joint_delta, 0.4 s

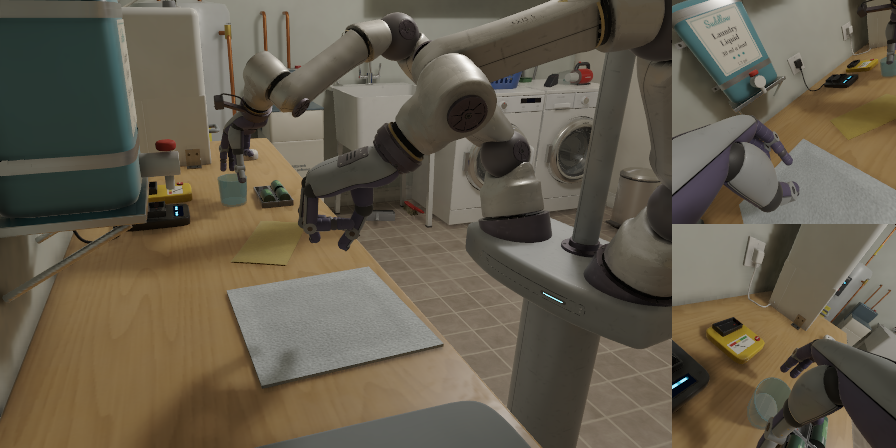R joints 0 37 83 -64 68 120, 607 -432 76, 13 1 -99, 2 -100 -1, 92, tips 16 -3 137, 27 104 138, 5 107 138, -11 31 88. L joints -15 33 82 3 29 -18, 623 100 119, 3 -21 -98, -88 46 -13, 6, tips 17 -31 137, 24 -71 138, 5 -36 99, -11 -31 88. Camera 904 692 398, -41 -83 -37, -90 44 0

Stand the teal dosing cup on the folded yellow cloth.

R514523520477471539498t500499500i500498500m500496500r500500501 L500500500500500500501t500500499i500500499m500499499r500500499
